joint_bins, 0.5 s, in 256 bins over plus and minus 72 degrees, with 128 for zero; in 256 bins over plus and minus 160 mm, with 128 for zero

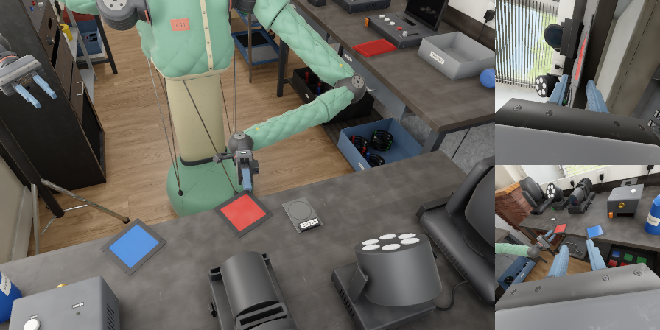R joints 43 120 -52 138 -6 12 -71, 533 -465 286, 76 54 -38, 54 -83 -10, 34. L joints 53 36 -85 116 -36 -68 3, 772 11 3, 98 -18 0, 0 0 -100, 36. Torso joints 674. Camera 1395 -176 788, -67 20 -72, 30 95 -2

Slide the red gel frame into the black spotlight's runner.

128 128 128 128 128 128 128 79 128 127 128 128 128 127 127 1 128
